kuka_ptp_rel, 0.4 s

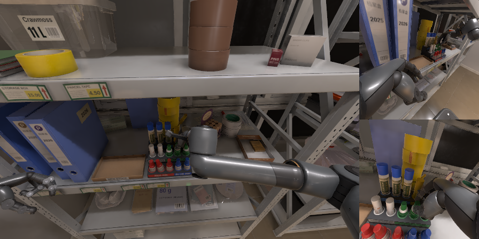R joints 58 48 -67 126 26 -76 107, 543 32 1118, 15 40 -91, 98 -15 9, 8, tips 17 35 123, 25 62 124, 6 58 125, -14 42 56. L joints -35 49 49 116 119 -91 -7, 305 427 1104, -21 -67 -71, -95 31 0, 35, tips 17 -21 124, 26 -72 125, 6 -73 125, -13 -40 66. Torso joints 763. Base. Camera 138 5 1535, 81 4 -58, 5 -100 0

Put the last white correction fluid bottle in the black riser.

R: PTP_REL {A1 -0.86, A2 -0.38, A3 -0.78, A4 -0.63, A5 -1.44, A6 0.73, A7 0.23}
R: GRIP(0.0)
L: GRIP(35.0)
